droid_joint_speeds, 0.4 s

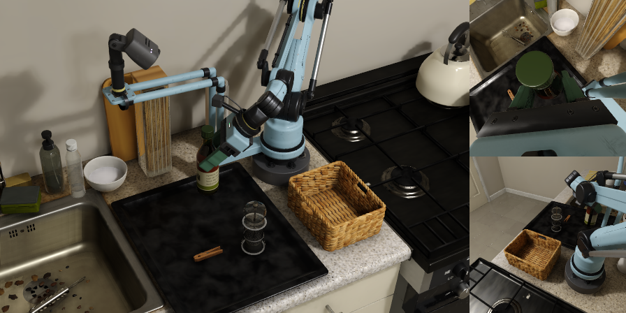R joints 45 -40 105 -41 79 -102, 61 -254 176, -31 -59 -74, -88 47 0, 54. Camera 1357 -904 1383, -67 38 -64, 47 88 2

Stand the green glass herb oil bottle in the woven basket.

[-0.85, -0.31, -0.39, -0.02, 0.13, 0.15, 0.54]
